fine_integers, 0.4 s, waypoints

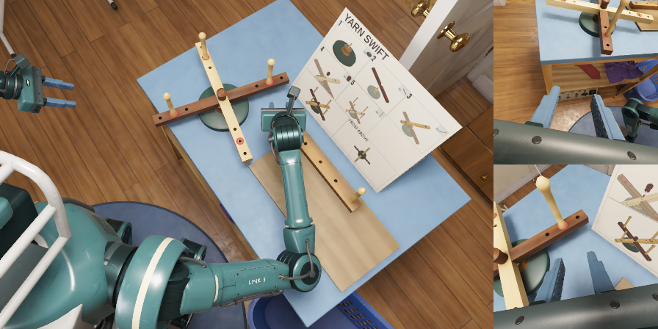R 579 -337 130, 71 20 -68, 27 -96 0, 34. L 447 218 157, 37 -65 -67, -87 -49 -1, 45. Base. Camera 68 -382 1074, 32 9 -94, 27 -96 0
57913,-33731,12976,-27526,-3789,-12076,3354,44673,21801,15721,21993,-12865,9914,4550,0,0,0

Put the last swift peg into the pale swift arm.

45785,-42847,11553,-28810,62,-12519,3354,44690,21773,15698,22004,-12868,9913,4550,-1,0,-1
